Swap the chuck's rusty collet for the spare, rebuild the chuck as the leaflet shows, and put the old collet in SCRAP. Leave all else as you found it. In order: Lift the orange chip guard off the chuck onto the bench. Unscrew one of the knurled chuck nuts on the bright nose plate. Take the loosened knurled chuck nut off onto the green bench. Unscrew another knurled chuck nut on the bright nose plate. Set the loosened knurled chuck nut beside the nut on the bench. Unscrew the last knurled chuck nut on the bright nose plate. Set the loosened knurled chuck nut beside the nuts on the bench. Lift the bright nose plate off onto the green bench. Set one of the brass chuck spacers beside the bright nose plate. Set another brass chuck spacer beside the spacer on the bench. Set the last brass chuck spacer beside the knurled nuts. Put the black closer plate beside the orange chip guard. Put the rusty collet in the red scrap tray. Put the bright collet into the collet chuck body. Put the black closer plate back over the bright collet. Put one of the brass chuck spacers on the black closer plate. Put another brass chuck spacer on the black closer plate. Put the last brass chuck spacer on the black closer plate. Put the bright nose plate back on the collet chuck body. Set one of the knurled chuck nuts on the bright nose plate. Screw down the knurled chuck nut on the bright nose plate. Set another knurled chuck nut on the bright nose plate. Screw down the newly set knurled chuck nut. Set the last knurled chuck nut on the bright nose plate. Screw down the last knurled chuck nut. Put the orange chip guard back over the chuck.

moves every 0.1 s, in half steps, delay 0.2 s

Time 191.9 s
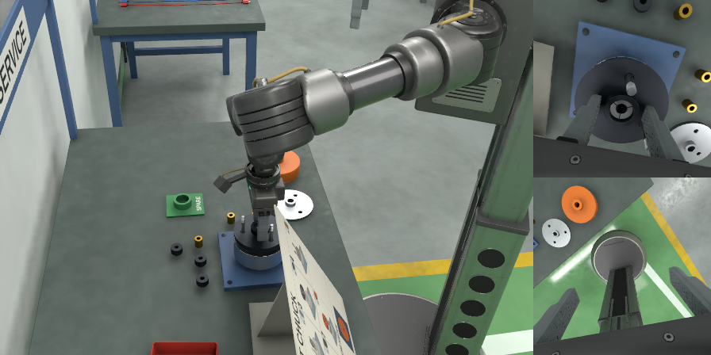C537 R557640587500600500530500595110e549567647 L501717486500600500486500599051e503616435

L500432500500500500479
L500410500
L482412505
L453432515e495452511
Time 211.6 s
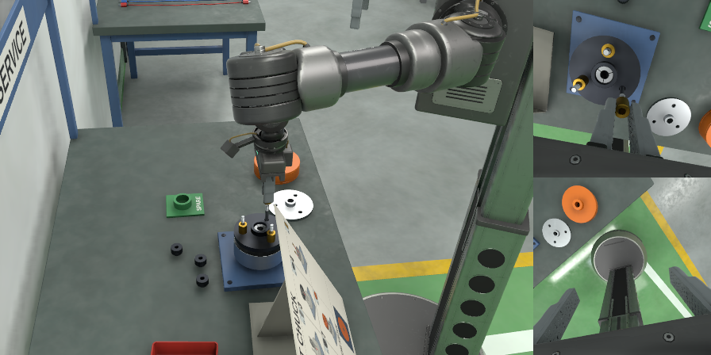C537 R557640586500600500530500595110e549567647 L505702495500600500486500599017e500606441

hold
L501510498
L500520500
L500516500
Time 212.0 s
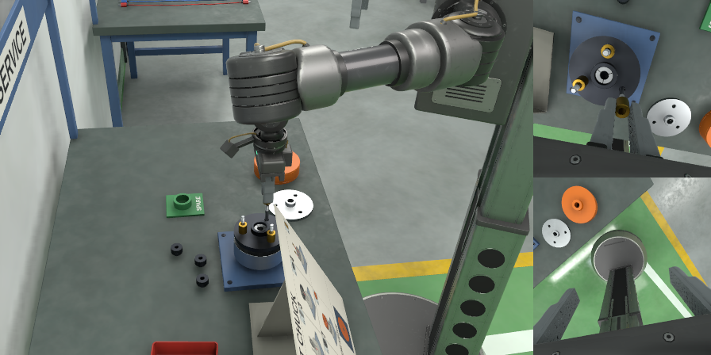C537 R557640587500600500530500595110e549567647 L505702495500600500487500599017e500606441

hold
L500500500
hold
hold
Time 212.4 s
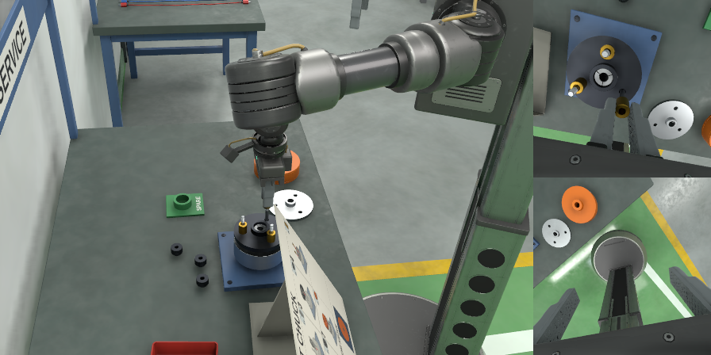C537 R557640587500600500530500595110e549567647 L505705495500600500486500599017e500608441

L500516500e498504504
L500532500
L500540500
L500538500
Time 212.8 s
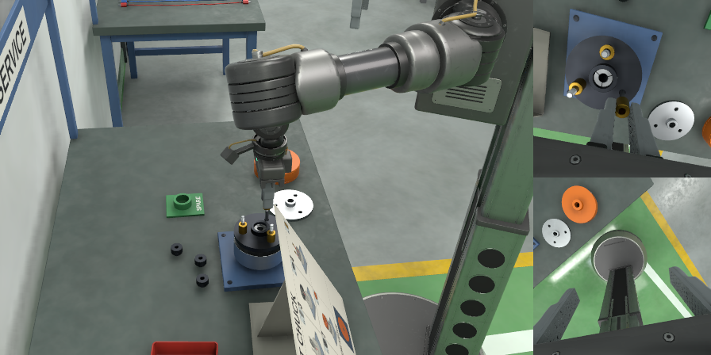C537 R557640587500600500530500595110e549567647 L505706495500600500486500599017e500608441

L500530500
L500520500500500500514
L500510500
hold
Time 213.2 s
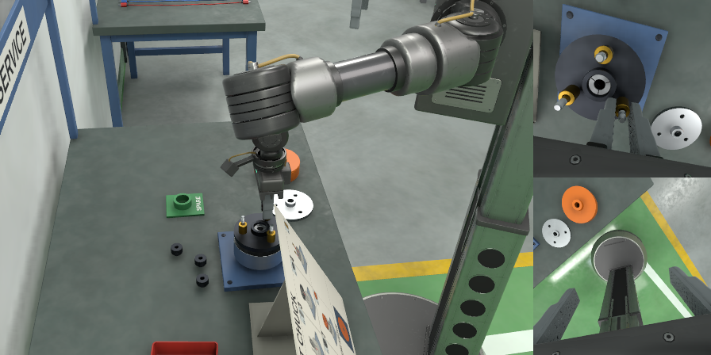C537 R557640587500600500530500595110e549567647 L505714495500600500486500599017e499613443

hold
L502496501
L500474500
L500446500502500501507
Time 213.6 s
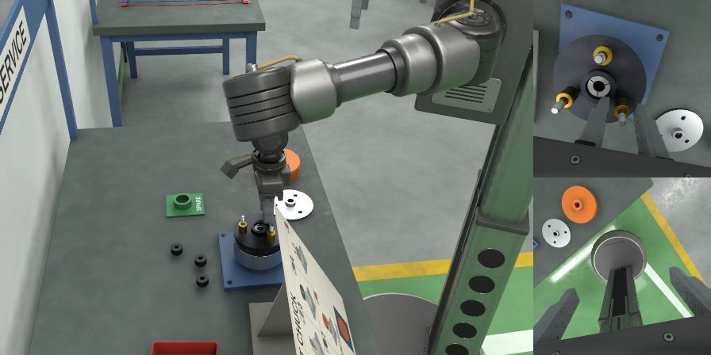C537 R557640587500600500530500595110e549567647 L505715495500600500486500599031e499614443

L501418503
L506408510e502430501
L516432535e487448536
L526474562e471478573
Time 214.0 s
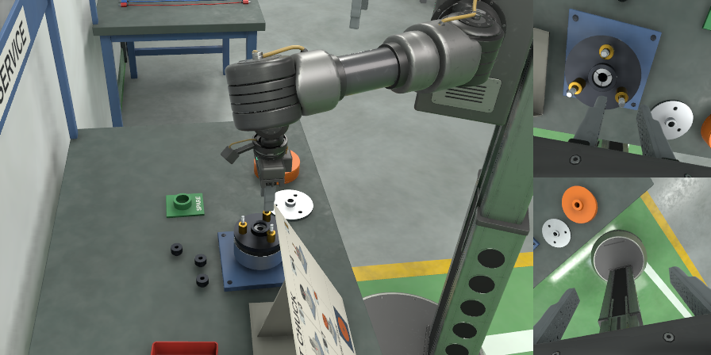C537 R557640587500600500530500595110e549567647 L505705495500600501486499599038e500608441

L531520578
L530552579
L530572575
L531574573
